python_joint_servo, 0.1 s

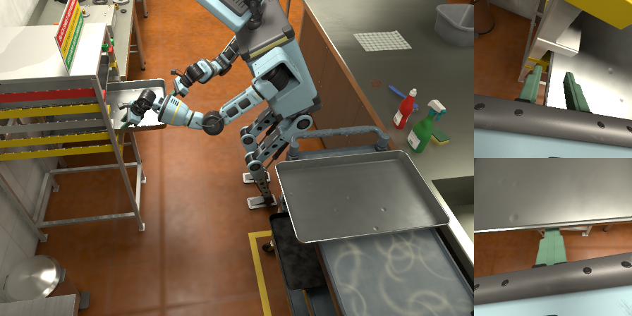R joints 55 13 -48 112 -2 -82 42, 548 -40 831, 74 15 -65, 19 -98 0, 0. L joints 78 11 -24 68 24 -71 23, 755 190 880, 64 -16 -75, 0 -98 21, 34. Torso joints 399. Base. Camera 433 1517 2023, -12 -67 -73, -99 14 3
right.servo_j([0.953, 0.227, -0.841, 1.950, -0.035, -1.426, 0.731])
right.gripper.move(0.000)
left.servo_j([1.368, 0.190, -0.411, 1.179, 0.422, -1.242, 0.396])
left.gripper.move(0.034)
torso.move(0.399)
base.move(0.000, 0.000, 0.000)

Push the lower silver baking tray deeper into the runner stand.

right.servo_j([1.011, 0.214, -0.825, 1.816, -0.026, -1.296, 0.727])
left.servo_j([1.296, 0.240, -0.397, 1.427, 0.424, -1.394, 0.462])
